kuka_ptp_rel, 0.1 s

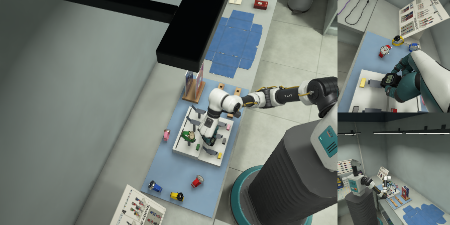R joints 11 31 123 58 -95 -8, 420 -232 176, -10 12 -99, 78 63 0, 16, tips 15 25 124, 16 68 125, 6 45 63, -10 42 56, -22 42 51. Torso joints 450. Base. Camera 667 263 1397, -6 -49 -87, -97 24 -7

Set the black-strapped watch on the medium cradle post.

PTP_REL {A1 -2.71, A2 6.48, A3 -0.49, A4 7.08, A5 4.10, A6 -4.11}
GRIP(0.7)
